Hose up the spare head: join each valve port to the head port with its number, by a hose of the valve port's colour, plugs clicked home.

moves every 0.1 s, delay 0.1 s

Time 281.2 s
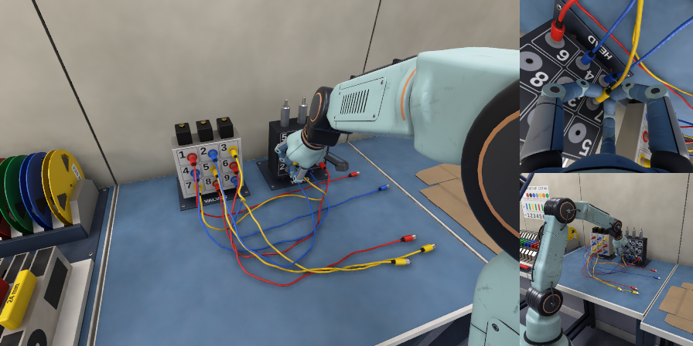C538 R522598386482583553413512451010t500485634i510508632m495509631e543516272 E482538

R498493502507504505500
R498494502507503505500
R499496502505502503500
hold
hold
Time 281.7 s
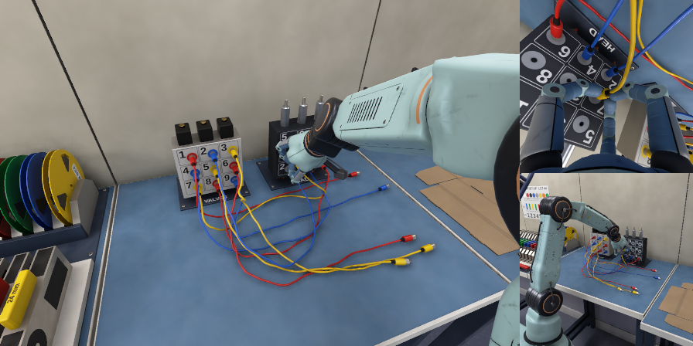C538 R522596386479575563410510458010t500484634i509508631m495509631e544514268 E482538

R498497503t500513492i490491493m506490493
Rt500520485i482487483m514486484
R498497503t500526478i475483473m520482474
R497497502m520482474
Rm518482475
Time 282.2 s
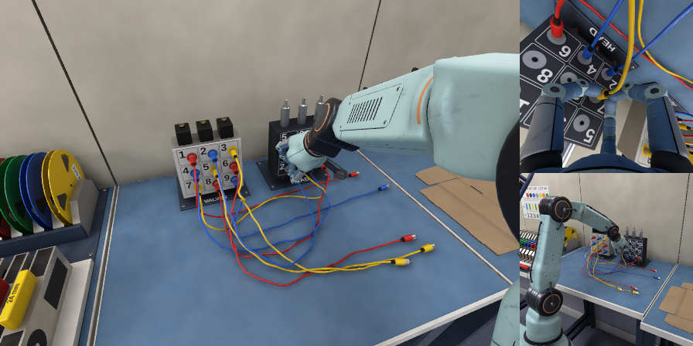C538 R521596386479575563410510458008t500484635i509507630m497509630e544514268 E482538

Ri476484475m518482476
hold
hold
R497498502499500499500
R497499502498500499500
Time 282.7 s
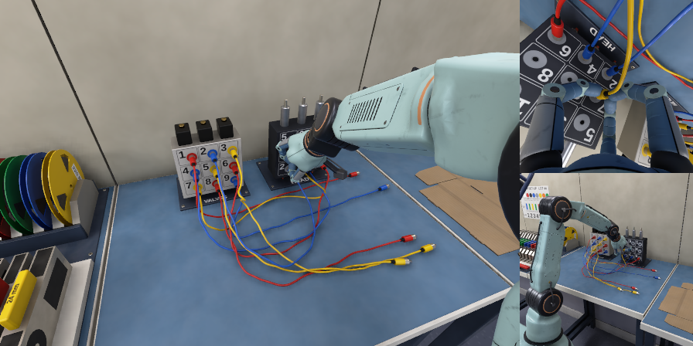C538 R521596386480575563409510459008t500484635i508507630m497508630e544514267 E482538

R496499505
R495499509
R494498512
R493498513
R493498513
